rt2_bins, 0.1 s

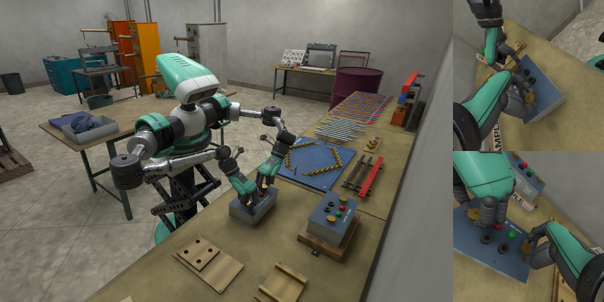R 517 -135 81, -1 0 -100, 100 4 -1, 19, tips 14 30 124, 24 66 125, 6 63 124, -10 43 56, -22 41 51. L 516 2 84, 1 0 -100, 12 99 1, 20, tips 15 -30 124, 24 -65 125, 6 -66 125, -10 -43 56, -22 -42 51. Base. Camera 936 -762 721, -56 68 -48, 78 63 -1

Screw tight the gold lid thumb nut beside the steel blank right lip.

0 128 128 128 128 128 127 204 128 126 128 128 129 128 128 129 128 128 128 128 128 128 128 128 128 128 127 129 126 199 128 130 128 128 126 128 128 127 128 128 129 128 128 128 128 128 128 128
